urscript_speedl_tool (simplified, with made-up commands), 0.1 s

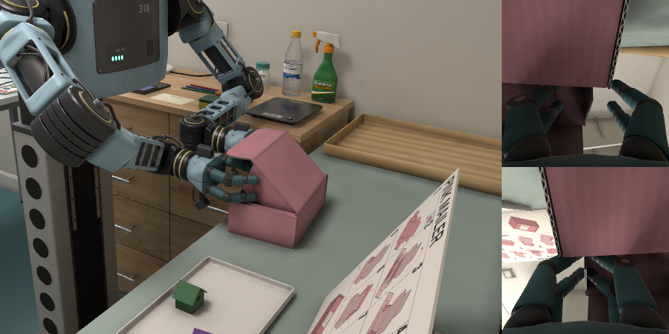R 28 410 876, 89 5 -45, 45 -8 89, 0, tips 18 -6 130, 19 7 130, -19 7 131, -19 -6 131. L 97 410 1049, 94 5 -33, 33 8 94, 69, tips 18 43 131, 19 -42 131, -19 -42 131, -19 43 131. Base. Camera 1313, 2 39 92, 100 -5 0

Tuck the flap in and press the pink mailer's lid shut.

right: speedl(in_tool([0.000, 0.000, 0.000, 0.00, 0.00, 0.00]), a=5)
right: rq_move(255)
right: set_thumb([0.000, 0.000, 0.000])
right: set_index([0.000, 0.000, 0.000])
right: set_middle([0.000, 0.000, 0.000])
right: set_ring([0.000, 0.000, 0.000])
left: speedl(in_tool([-0.020, 0.094, -0.129, -0.17, -0.12, 0.10]), a=5)
left: rq_move(95)
left: set_thumb([0.000, 0.000, 0.000])
left: set_index([0.000, 0.000, 0.000])
left: set_middle([0.000, 0.000, 0.000])
left: set_ring([0.000, 0.000, 0.000])
set_base([0.000, 0.000, 0.00])
